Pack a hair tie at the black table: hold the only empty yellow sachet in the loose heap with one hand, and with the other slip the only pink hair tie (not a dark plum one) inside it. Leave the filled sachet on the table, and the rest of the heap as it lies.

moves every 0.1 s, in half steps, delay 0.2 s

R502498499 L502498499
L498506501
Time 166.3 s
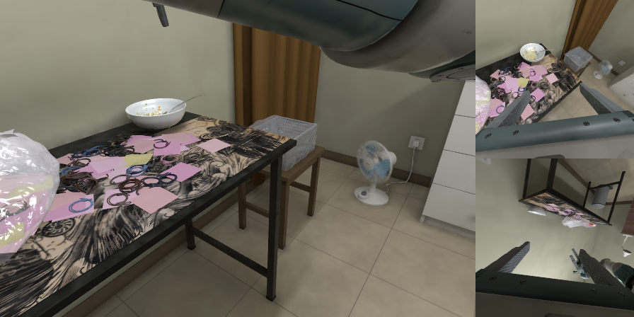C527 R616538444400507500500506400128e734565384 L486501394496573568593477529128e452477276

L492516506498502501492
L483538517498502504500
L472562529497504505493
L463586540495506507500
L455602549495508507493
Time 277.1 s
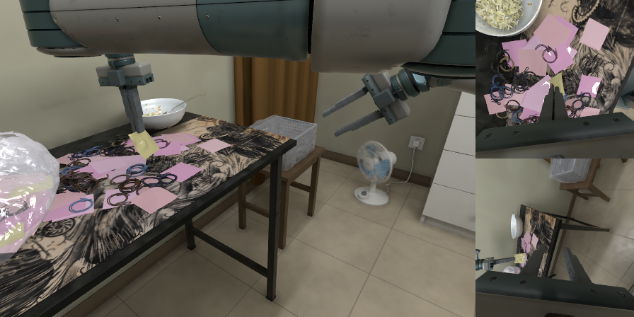C527 R561572437431561538554579470050e689550423 L432574436506600499597493478002e449500353

L487532498499468483500
L485534497500476482500
L480530498500486482500
L476528497501492486500
L476524497501496489500
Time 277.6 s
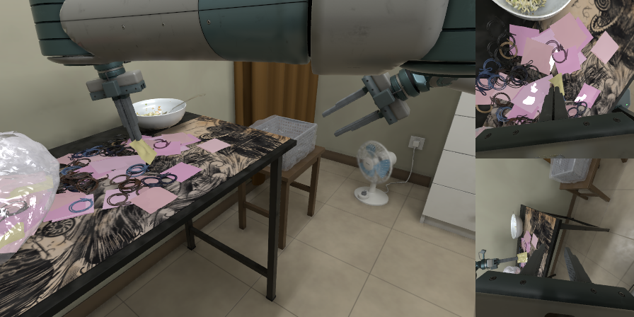C527 R561572437431562538554579470050e689550423 L429580436517598500598483502002e450503356

L478524495
L480522496500500494500
L485520497
L487516498500500497500
L493512498
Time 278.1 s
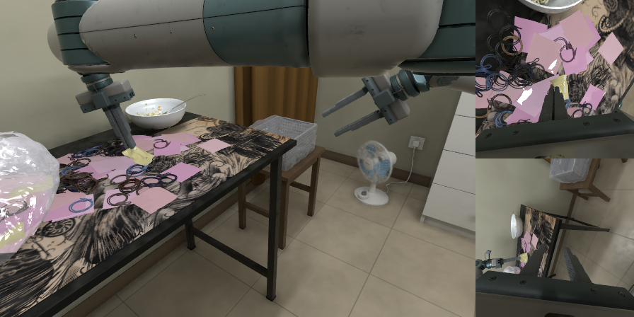C527 R561572437431561538554579470050e689550423 L424586435525597501597475505002e452507362

hold
hold
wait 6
L500494497500502500500
L499494496500504500500
L495496491500508500500
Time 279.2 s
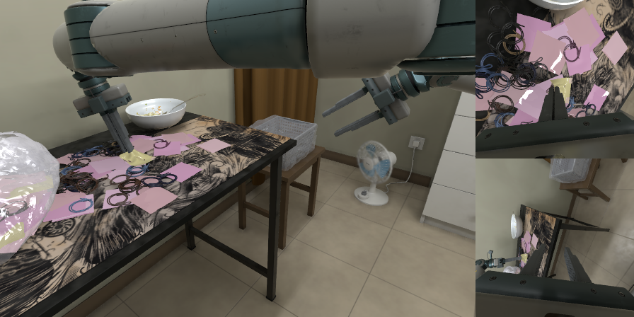C527 R561572437431561538554579470050e690550423 L423588435526597501597474505002e454509365

L494496487500510500500
L493498485500512500500
L491498484500514500500
L491498487500512500500
L494496490500510500527
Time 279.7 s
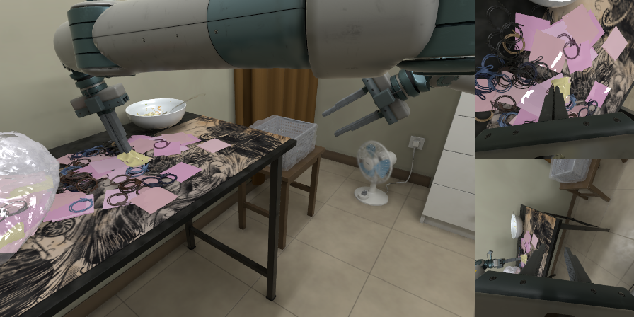C527 R561572437431561538554579470050e690550423 L421588434526597500597474499002e455509366

hold
L500494494
hold
L503494497
L503488497
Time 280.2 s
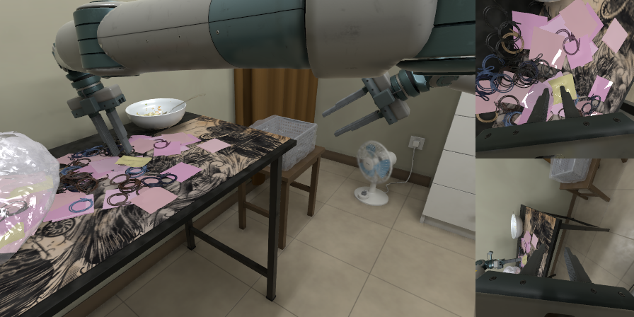C527 R561572437431561538554579470050e689550423 L420588432526597498596474493029e456510368

L503480497501500502505
L500466497501500504500
L499452496501500507515
L499436496500500513500
L500428497501500517505
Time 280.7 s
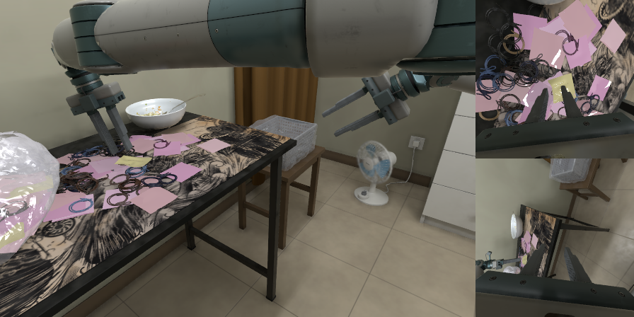C527 R561572437431561538554579470050e690550423 L419586432525597498597475493034e455508367

L500434497501500517500e481458466
L500448497502500514500
L502466499
hold
hold
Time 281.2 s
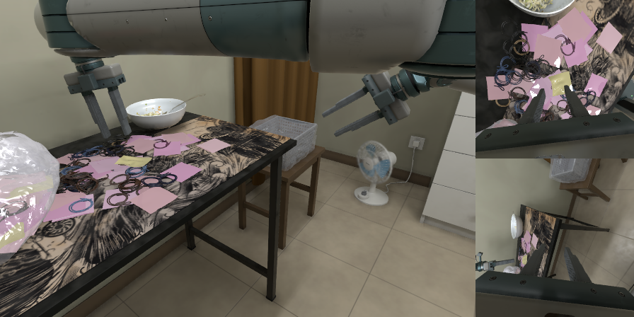C527 R562572437431561538554579470050e690550423 L419574432515599499599485493050e451500359

hold
L503496497
hold
L506494495
L515490490500500503500
L529482478
L547472465501502504500
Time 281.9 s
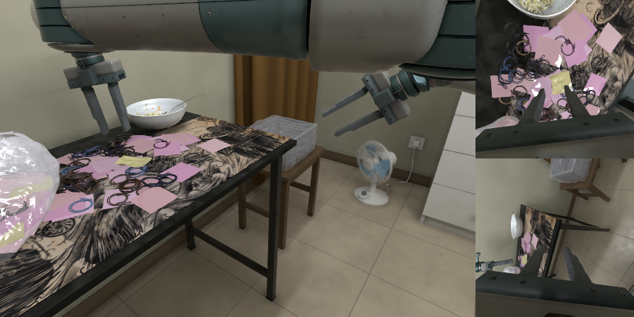C527 R561572437431561538554579470050e689550424 L419572432514599499599486493050e450499357

L563464451501504507500
L577458442501504507500
L584454439501504507500
L589452435501504507500
L589452435499506508500
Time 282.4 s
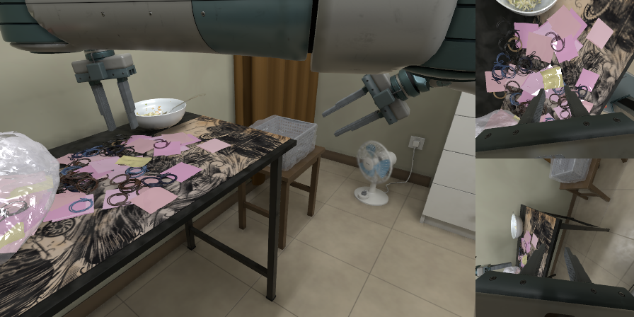C527 R561572437431561538554579470050e690550424 L428567426510600499599490492050e446497344

L590452433499506508500
L587454436499504508500
L583456440501504507500
L569462449500504506500
L553470460
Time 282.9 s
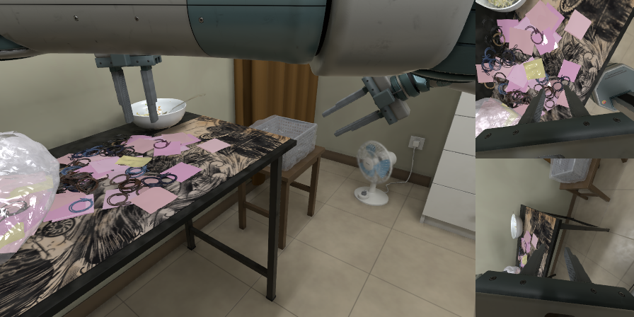C527 R561572437431561538554579470050e690550424 L445558413503600500599497488050e443496328

L535480473500502503500
hold
L509494492500500500500
hold
hold
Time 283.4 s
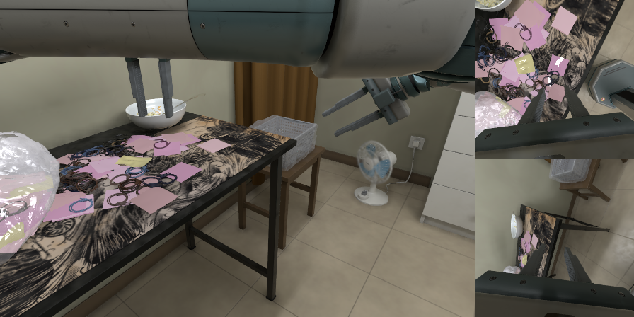C527 R561572437431561538554579470050e689550424 L455553406499600500599501486050e442496322

hold
hold
hold
hold
hold
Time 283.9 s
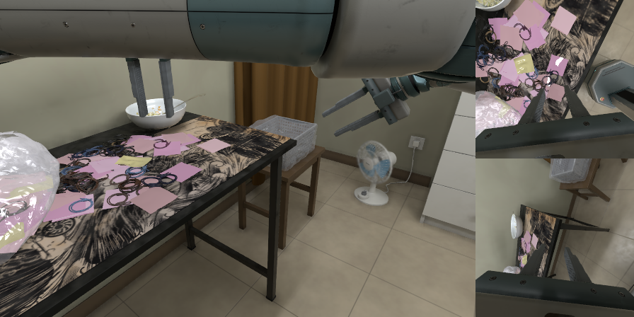C527 R561572437431561538554579470050e689550424 L455553406500600500599500486050e442496322

hold
hold
hold
hold
hold
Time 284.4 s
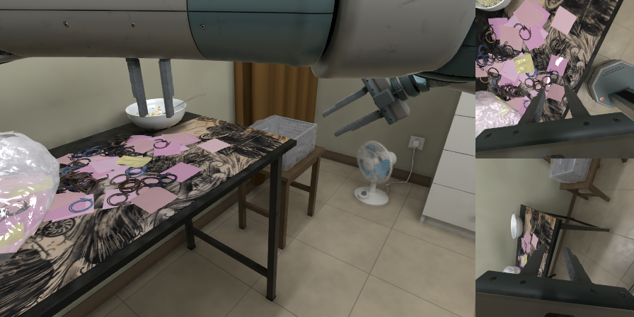C527 R561572437431561538554579470050e689550424 L455553406500600500599500486050e442496322

done
